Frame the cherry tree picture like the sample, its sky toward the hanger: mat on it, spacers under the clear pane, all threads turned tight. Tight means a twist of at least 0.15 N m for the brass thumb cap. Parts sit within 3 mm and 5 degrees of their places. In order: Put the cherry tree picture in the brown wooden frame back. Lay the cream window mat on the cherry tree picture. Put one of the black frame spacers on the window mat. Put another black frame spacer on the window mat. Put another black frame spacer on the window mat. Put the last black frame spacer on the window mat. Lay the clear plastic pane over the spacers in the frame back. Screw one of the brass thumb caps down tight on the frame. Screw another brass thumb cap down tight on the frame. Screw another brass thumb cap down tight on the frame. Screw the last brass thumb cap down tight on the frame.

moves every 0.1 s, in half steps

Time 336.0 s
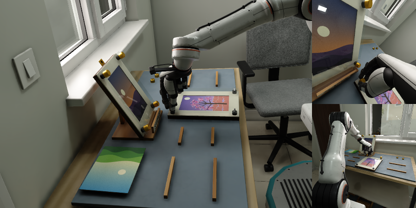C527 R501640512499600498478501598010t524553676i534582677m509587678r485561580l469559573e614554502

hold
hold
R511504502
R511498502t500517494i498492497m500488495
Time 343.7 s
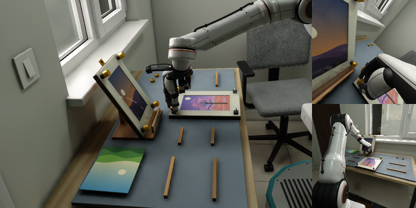C527 R503640513499600499491501600011t519548675i534583678m509579677r486558584l470557576e612556502

R502508499499550498500r499501496l500501497
R502508499499550498500
R503508501497550499500t509524492i497488496m499488494r499501497l500501498
R503508501497548499500
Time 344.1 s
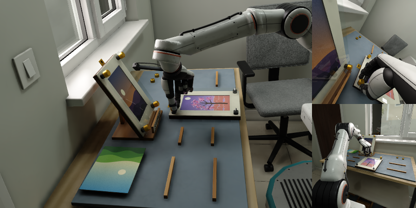C527 R503640513498600499528501596010t514549675i534581677m509579677r486559581l469559573e602566500

R502508499497542497500t513524492m499487494r500502498l500501499
R502508499497528497500
R502508499497512499500
Rt515524492r500501499
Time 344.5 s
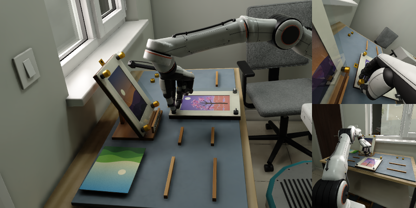C527 R503640513499600499542502591010t514549675i534581677m509579677r486560579l469560572e596574500

hold
Rt514520494i498490496m499489495
R503504501t506509498i499496499m500495498
R503500501t500499500i500501500m500501500
R503496501
